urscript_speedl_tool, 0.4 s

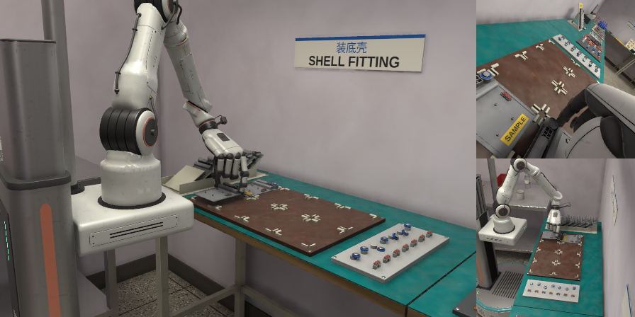R -23 417 1379, 0 100 -2, 74 -1 -67, 60, tips 21 11 177, 21 121 178, 9 64 89, -14 61 80, -31 59 73. Base. Camera 456, 0 23 97, 100 -2 0

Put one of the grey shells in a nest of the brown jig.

speedl(in_tool([-0.001, -0.002, 0.041, 0.00, -0.02, 0.02]), a=5)
rq_move(171)
set_thumb([0.003, 0.000, 0.000])
set_index([0.000, 0.000, 0.000])
set_middle([0.000, 0.000, 0.000])
set_ring([0.000, 0.000, 0.000])
set_little([0.001, 0.000, -0.003])
set_base([0.000, 0.000, 0.000])
